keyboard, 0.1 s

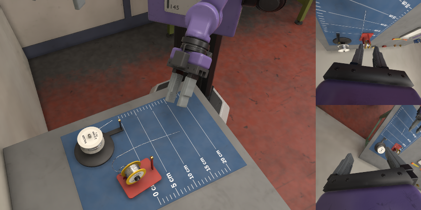R -212 320 529, 0 100 0, 94 0 -33, 94. L 44 546 433, -31 66 -68, 69 -33 -64, 30. Camera 675, 0 79 61, 100 1 0

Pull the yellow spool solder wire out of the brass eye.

L> a4 f8 k1 e1
